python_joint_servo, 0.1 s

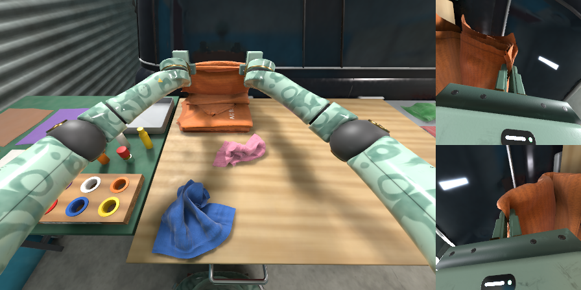R joints 88 14 -65 62 21 -57 -13, 836 -124 1014, 97 -1 -24, -24 0 -97, 7. L joints 88 14 -64 61 21 -56 -14, 839 125 1016, 97 0 -24, 24 0 97, 7. Torso joints 220. Base. Head 0 49. Camera 198 0 1251, 66 0 -75, 0 -100 0
right.servo_j([1.529, 0.252, -1.134, 1.083, 0.359, -0.991, -0.219])
right.gripper.move(0.007)
left.servo_j([1.528, 0.251, -1.121, 1.073, 0.358, -0.969, -0.250])
left.gripper.move(0.007)
torso.move(0.220)
base.move(0.000, 0.000, 0.000)
head.move(0.000, 0.850)

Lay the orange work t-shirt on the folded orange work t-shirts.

right.servo_j([1.491, 0.284, -1.122, 1.174, 0.407, -1.070, -0.213])
right.gripper.move(0.006)
left.servo_j([1.492, 0.283, -1.110, 1.165, 0.407, -1.053, -0.247])
left.gripper.move(0.005)
head.move(0.000, 0.848)
